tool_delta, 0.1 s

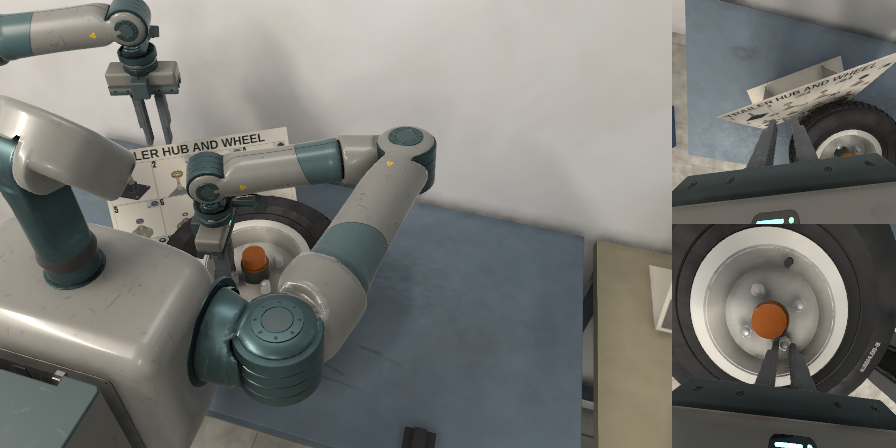R -213 928 753, 1 100 0, -10 0 -99, 18. L -365 763 986, 0 100 0, 100 0 6, 27. Base. Camera 1086, 0 72 69, 100 -1 0

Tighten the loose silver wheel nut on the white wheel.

R501497501500500551482 L500500500500500500500 B500500500
